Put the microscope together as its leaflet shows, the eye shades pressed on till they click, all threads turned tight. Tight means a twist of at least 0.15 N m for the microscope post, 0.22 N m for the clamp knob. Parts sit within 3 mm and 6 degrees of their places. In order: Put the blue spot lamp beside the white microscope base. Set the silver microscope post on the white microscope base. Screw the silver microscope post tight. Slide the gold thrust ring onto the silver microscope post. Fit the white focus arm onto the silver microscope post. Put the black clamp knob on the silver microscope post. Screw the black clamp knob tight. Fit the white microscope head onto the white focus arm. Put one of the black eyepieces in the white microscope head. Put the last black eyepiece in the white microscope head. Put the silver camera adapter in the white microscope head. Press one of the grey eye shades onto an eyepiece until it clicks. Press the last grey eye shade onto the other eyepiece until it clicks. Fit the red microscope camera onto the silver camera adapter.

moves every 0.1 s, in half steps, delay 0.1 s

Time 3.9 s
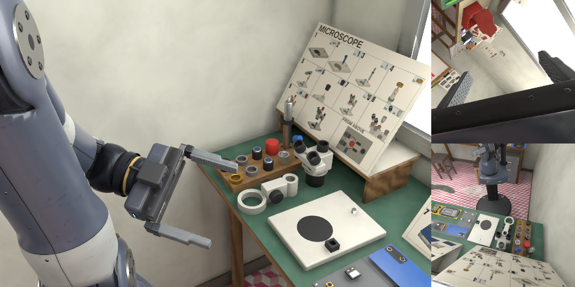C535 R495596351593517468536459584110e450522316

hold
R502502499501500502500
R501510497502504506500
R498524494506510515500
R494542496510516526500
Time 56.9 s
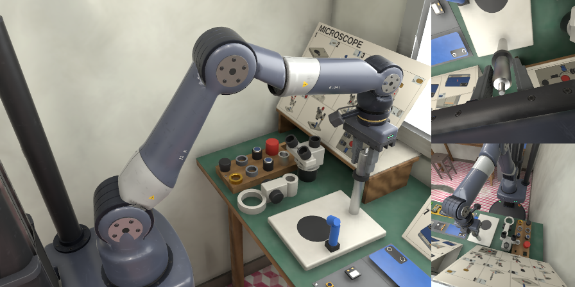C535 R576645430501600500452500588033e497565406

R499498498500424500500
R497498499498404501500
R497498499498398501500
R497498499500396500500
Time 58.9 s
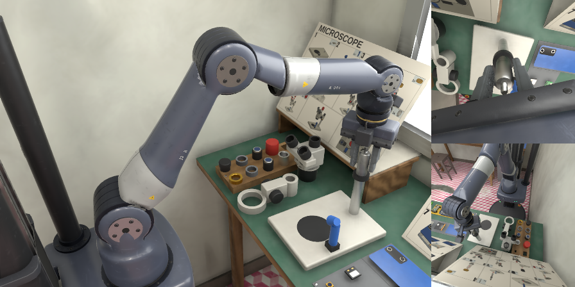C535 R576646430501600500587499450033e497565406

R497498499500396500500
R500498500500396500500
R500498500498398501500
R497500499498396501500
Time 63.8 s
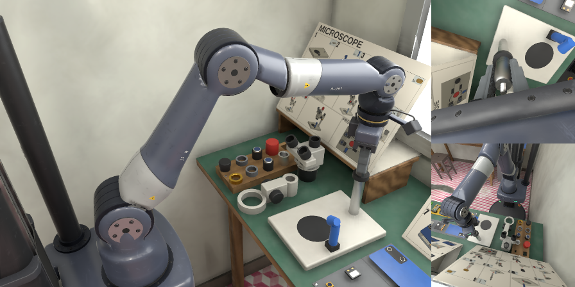C535 R577646429500600501445501417025e498565406

R496498501499604498500
R496498501499604498500
R496498501499604498500
R497498503499602498500
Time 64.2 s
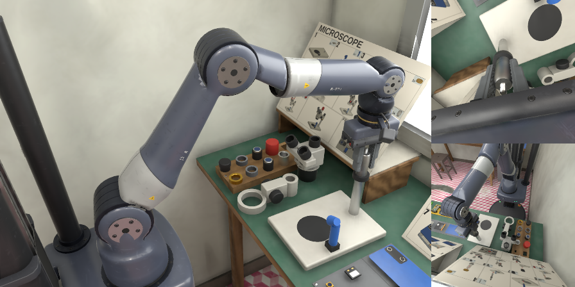C535 R576646429500600501402500480025e497565406

R497498503499602498500
R499498503499602498500
R499498503499602498500
R499498503499600498500
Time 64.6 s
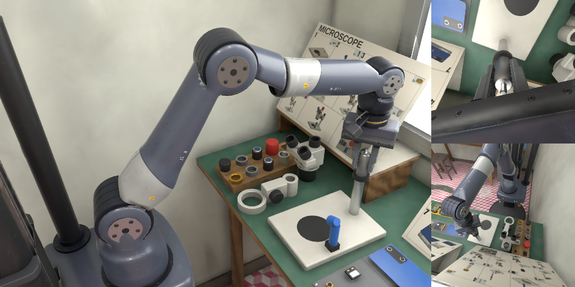C535 R576646429500600501416500554025e497565406

R499498503499568498500
R499498503499528498500
hold
hold
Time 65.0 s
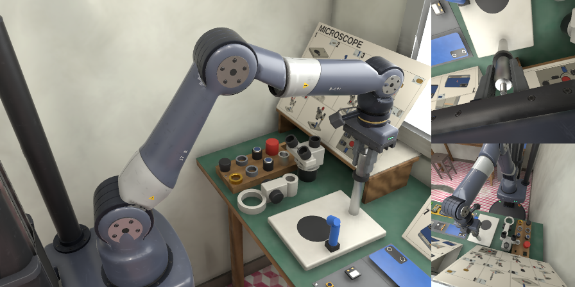C535 R576646429500600501452500588025e497565406

R498498501500500500500
hold
hold
hold
R497498499500500500500
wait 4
R498498501500500500510
R498498501500500500508
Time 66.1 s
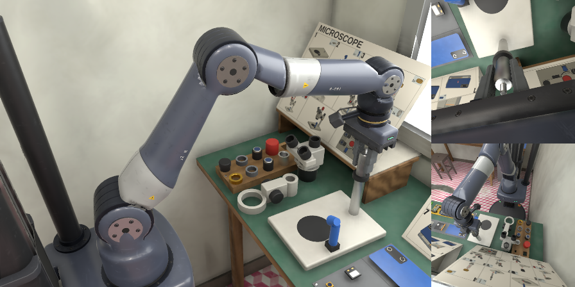C535 R576646429500600501453499588025e497565406

hold
hold
R499500498499478498500
R499500498499438498500
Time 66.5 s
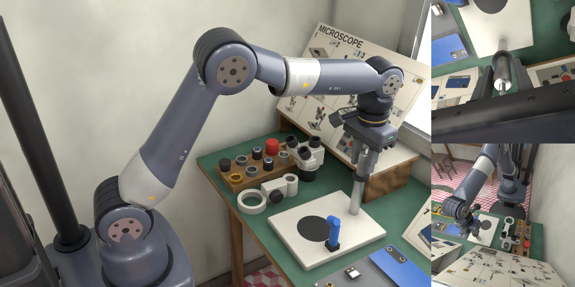C535 R576646430500600501451500587033e497565406

R500498500498408501500
R500498500498398501500
R498498501500396500500
R497498499500398500500
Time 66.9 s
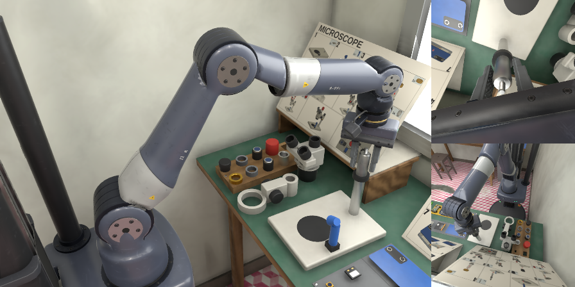C535 R576646430501600500407501538033e497565406

R499498498500396500500
R499498498500396500500
R499498498500396500500
R497498499498398501500
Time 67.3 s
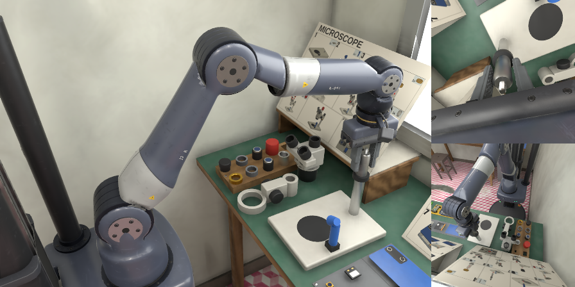C535 R576646430501600500408501461033e497565406

R497498499498398501500
R500500500500398500500
R499500498500396500500
R497498499498396501500
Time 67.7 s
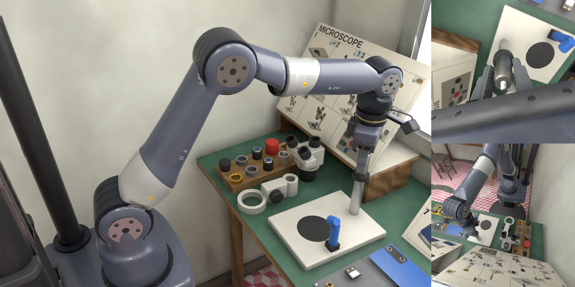C535 R577646430501600500461501408033e497565406

R497498499498396501500
R500498500500398500500
R499498498500398500500
R499498498498396501500
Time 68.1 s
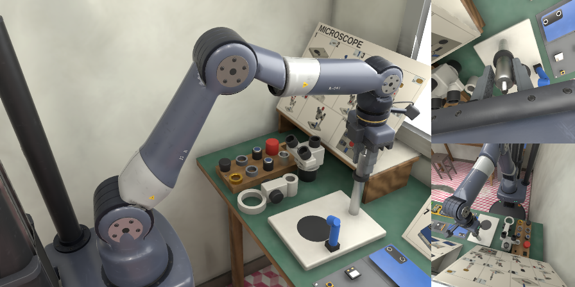C535 R576646430501600500538500408033e497565406

R497500499498398501500
R497500499500398500500
R497498499500396500500
R499498498498396501500
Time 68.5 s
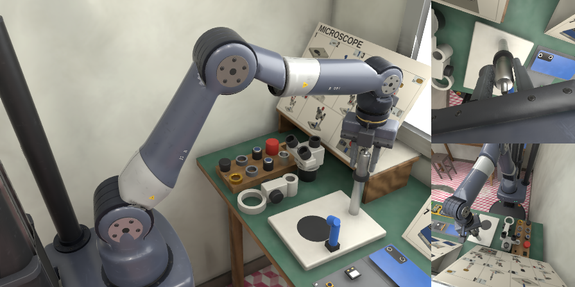C535 R576646430501600500592499461033e497565406

R500498500498396501500
R500498500500396500500
R497498499500398500500
R497498499500398500500
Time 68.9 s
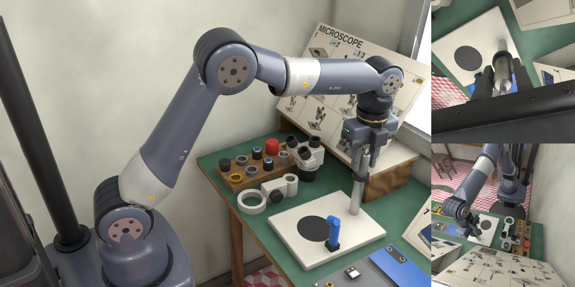C535 R577646430501600500593499538033e497565406

R497500499500398500500
R499500498498396501500
R499498498498398501500
R499498498500398500500
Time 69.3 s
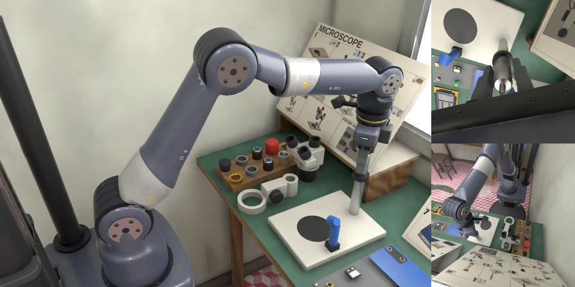C535 R576646430501600500539500592033e497565406

R497498499500418500500
R497498499500458500500
hold
hold
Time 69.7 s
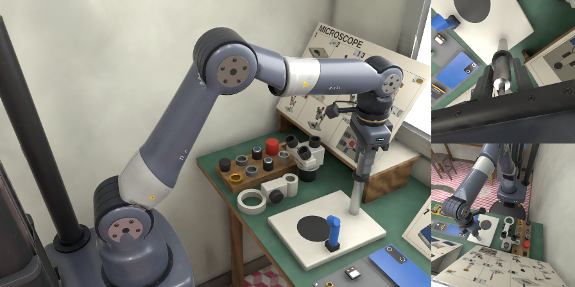C535 R576646430501600500493500600033e497565406

R499498498500500500467
hold
hold
R498500501
R498500501499506498500
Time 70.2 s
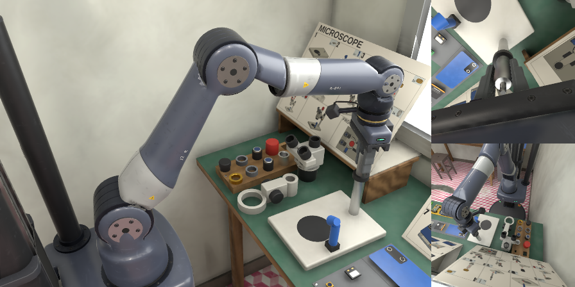C535 R576646430501600500493500600025e497565406

R498500501499538498500
R498500501500574500500
R498500501502594499500
R498500501501598497500
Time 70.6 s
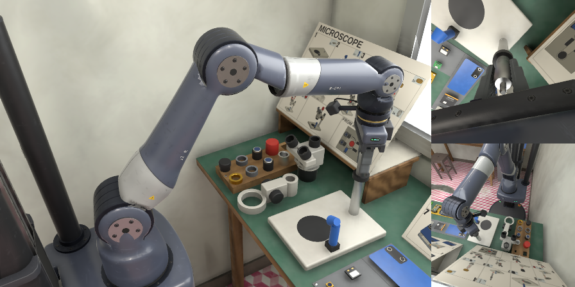C535 R576646430501600500521500598025e497565406

R498500501501598497500
R498500501502598499500
R498500501502598499500
R498500501501598497500
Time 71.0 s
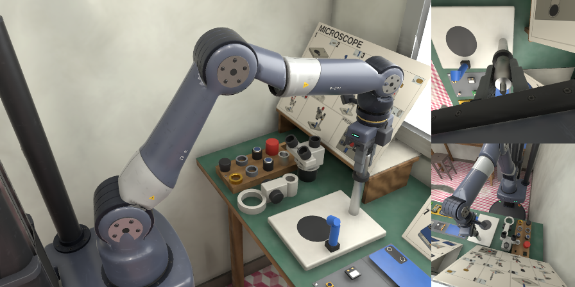C535 R576646430501600500581499559025e497565406

R498500501501596497500
R498500501501598497500
R498500501501596497500
R498500501501598497500
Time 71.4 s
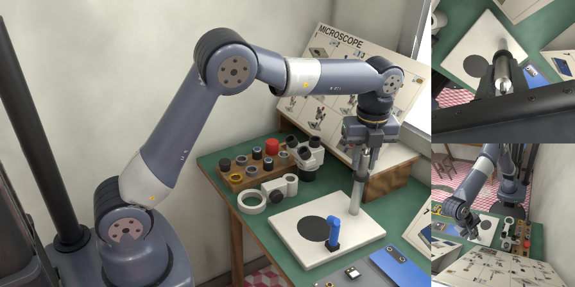C535 R576646430500600500599500489025e497565406

R498500501501598497500
R498500501501598497500
R498500501501596497500
R498500501501594497500
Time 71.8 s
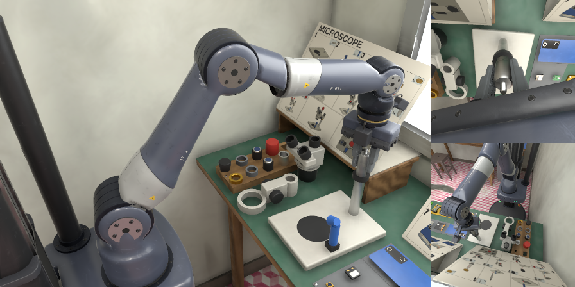C535 R576646430500600500566500425025e498565406

R498500501501582497500
R498500501501564497500
R498500501499536498500
hold
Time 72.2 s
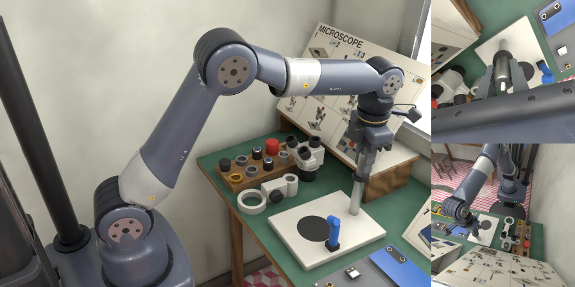C535 R577646430501600501513501401024e497565406

R496500501500506500500
hold
hold
R497498499500500500500
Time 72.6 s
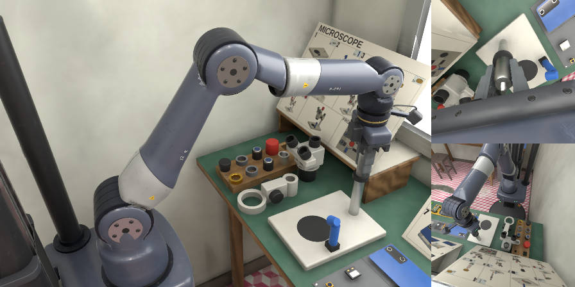C535 R577646430501600501508501400025e497565406

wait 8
R497498499500500500530
hold
hold
hold
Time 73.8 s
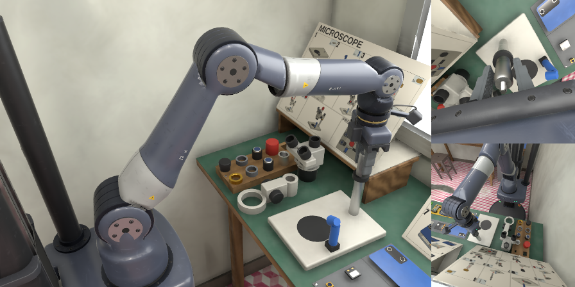C535 R576646430501600501508501400039e497565406

hold
hold
R500498500500486500500
R498498501500462500500
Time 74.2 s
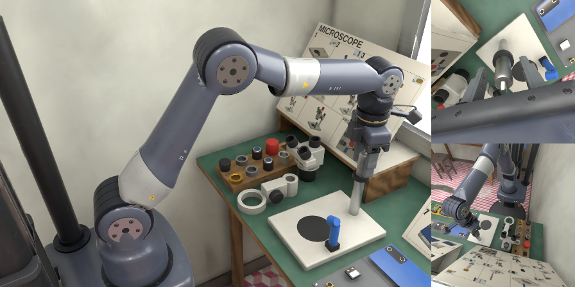C535 R576646430501600501508501400055e497565406

R494492500500458500500
R485480500500476500500
R469474497
R450474494499498498500
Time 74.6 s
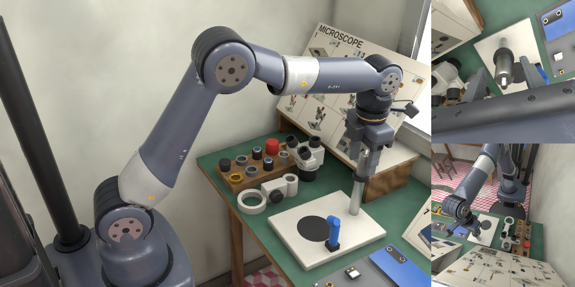C535 R575644430501600501531500405055e496564406

R429480494501492497500
R412486496505486496500
R402494498508480493500
R399500502509476490500
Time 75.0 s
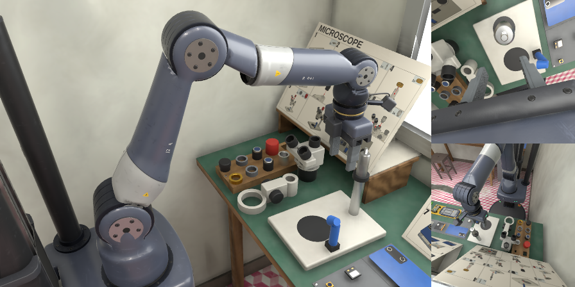C535 R561640429503600502537501407055e482555403

R401506505509472490500
R402510509510470492500
R404512513510470492500
R408516518511470489500
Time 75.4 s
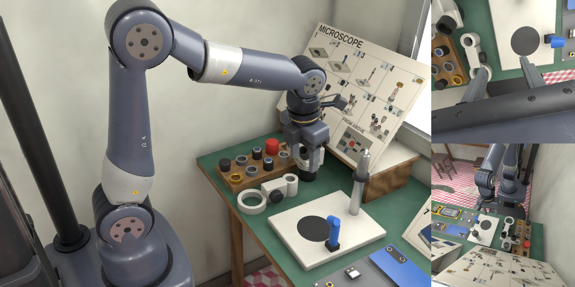C535 R539641431510599510555503417055e462547397

R412520522511468489500
R412524527509468490500
R416528534509470490500
R419532541511470491500
